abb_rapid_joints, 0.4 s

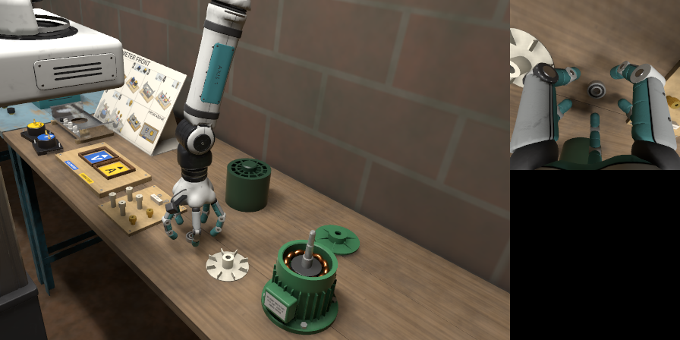R joints 14 72 122 0 -14 -73, 341 -70 816, 0 0 -100, 53 85 0, 83, tips 0 -49 147, 47 -15 147, 29 40 147, -29 40 147, -48 -15 147. Torso joints 932. Base. Camera -165 -714 1437, 65 59 -48, 70 -71 9
MoveAbsJ [14.1,72.2,121.7,0.3,-13.9,-72.6], vmax, fine, tool0;
g_MoveTo 82.6;
Set_thumb [0.0,-48.6,146.7];
Set_index [47.5,-15.2,146.7];
Set_middle [29.3,40.3,146.9];
Set_ring [-29.2,39.9,147.0];
Set_little [-47.5,-15.3,146.7];
Set_torso [932.0];
Set_base [0.0,0.0,0.0];

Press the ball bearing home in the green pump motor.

MoveAbsJ [13.3,76.3,118.1,0.1,-14.6,-71.7], vmax, fine, tool0;
g_MoveTo 48.3;
Set_thumb [0.0,-30.8,146.7];
Set_index [29.0,-9.4,146.8];
Set_middle [18.2,24.6,146.9];
Set_ring [-18.0,24.1,147.0];
Set_little [-29.0,-9.4,146.8];
